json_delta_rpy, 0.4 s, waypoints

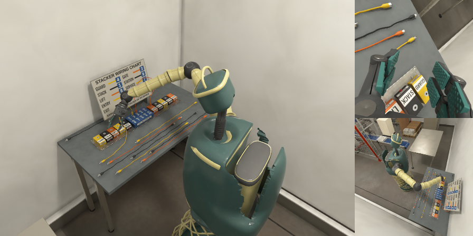R 832 -59 1029, -1 68 -73, 82 43 39, 60. Base. Camera -263 829 2212, 42 -65 -63, -83 -55 1

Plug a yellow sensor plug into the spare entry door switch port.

{"arm": {"position": {"x": -26.8, "y": 101.7, "z": -56.3}, "rotation": {"roll": 14.0, "pitch": 18.8, "yaw": -9.5}}}
